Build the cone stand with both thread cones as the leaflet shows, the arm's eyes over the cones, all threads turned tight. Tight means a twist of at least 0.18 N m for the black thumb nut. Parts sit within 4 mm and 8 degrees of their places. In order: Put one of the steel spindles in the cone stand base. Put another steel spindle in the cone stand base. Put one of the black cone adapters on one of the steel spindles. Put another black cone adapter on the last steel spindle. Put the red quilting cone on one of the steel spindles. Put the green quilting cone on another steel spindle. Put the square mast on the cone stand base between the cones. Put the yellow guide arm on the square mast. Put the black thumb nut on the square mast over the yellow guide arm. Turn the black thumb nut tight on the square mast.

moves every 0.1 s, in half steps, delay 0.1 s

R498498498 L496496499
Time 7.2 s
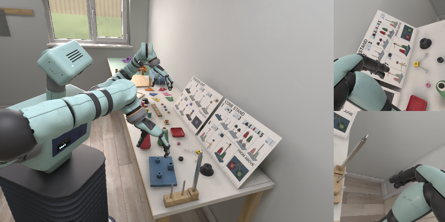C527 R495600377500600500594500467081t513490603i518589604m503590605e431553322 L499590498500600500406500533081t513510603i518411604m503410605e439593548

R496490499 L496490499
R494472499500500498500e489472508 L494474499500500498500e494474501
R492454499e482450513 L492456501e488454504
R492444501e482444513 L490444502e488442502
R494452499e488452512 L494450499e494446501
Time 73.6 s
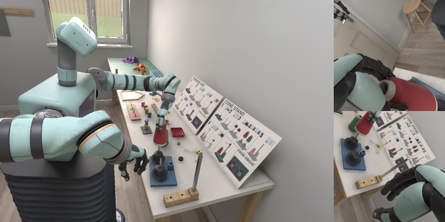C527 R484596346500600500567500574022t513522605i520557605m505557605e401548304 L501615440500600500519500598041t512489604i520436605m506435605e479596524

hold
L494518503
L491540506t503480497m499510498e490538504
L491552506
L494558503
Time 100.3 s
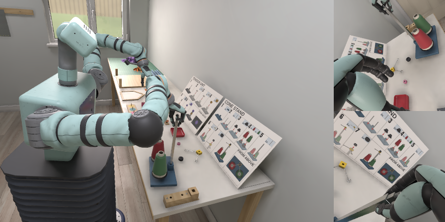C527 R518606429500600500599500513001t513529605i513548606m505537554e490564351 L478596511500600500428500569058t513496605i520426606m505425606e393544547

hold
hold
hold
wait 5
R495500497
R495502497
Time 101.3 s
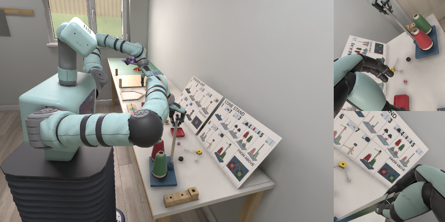C527 R518606429500600500599500513001t513529605i513548606m505537554e490564351 L478596511500600500428500569058t513496605i520426606m505425606e393544547

R498502498e502510502
R500502498e504516501
R498502498e502508502
hold
hold
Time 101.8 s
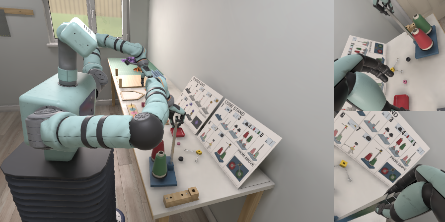C527 R518607429500600500599500513001t513529605i513548606m505537554e490565351 L478596511500600500428500569058t513496605i520426606m505425606e393544547

hold
R497500496
R499504496
hold
R498498498
hold
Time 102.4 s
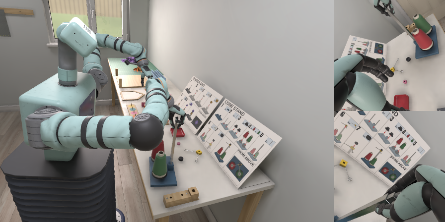C527 R518608429500600500599500513001t513529605i513548606m505537554e490566351 L478596511500600500428500569058t513496605i520426606m505425606e393544547

hold
R497502496
R497510494
R497516494
R499518496
R498518498
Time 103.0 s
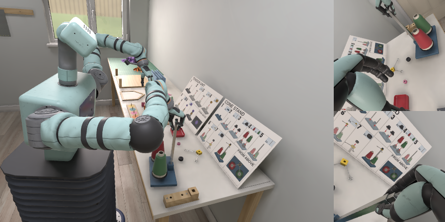C527 R518611429500600500599500513001t513529605i513548606m505537554e491568350 L478596511500600500428500569058t513496605i520426606m505425606e393544547

R498516498
hold
hold
hold
Rt501507498i501494498 L514510489500492500500t500495500i500504500m500505500
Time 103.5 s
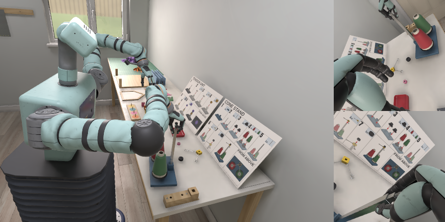C527 R518615429500600500599500513001t513529605i513548606m505537554e491570350 L478596511500600500428500569058t513496605i520426606m505425606e393544547

Rt500501500i500499500 L535526480500484500500e548508518
Rt500499500i500501500 L552538469502476500500i500504500m500505500e569518527
R500494498t500498500i500501500 L562548461502470500500t500499500i500500499m500501500
R498484498t500498500i500502500 L568552456500468500500t500490500i500504500m500505499
R495472497t500498500i499503500 L568552458500466498500t500498500i500502500m500502499
